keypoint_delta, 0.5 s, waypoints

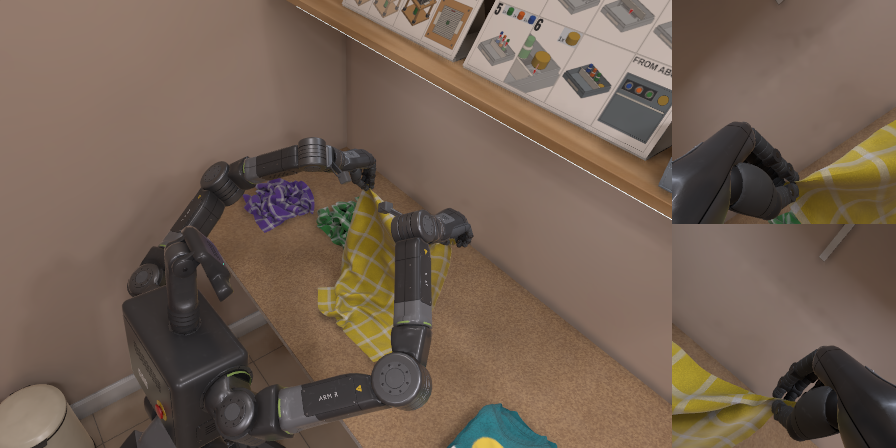R 248 896 943, 24 95 22, 69 -32 65, 0, tips 17 44 122, 22 59 125, 4 58 125, -12 54 122, -28 56 109. L 70 896 1169, 27 95 18, -79 33 -51, 0, tips 15 -36 124, 22 -48 125, 4 -46 125, -13 -47 122, -27 -49 109. Base. Camera 1239, -1 66 75, 100 2 0

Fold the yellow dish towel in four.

R497405491527488525525483523t500510496i499491497m500497498r500502500l500500500 L492404501528489517526484515t501481493i498509496m501504498r500500500
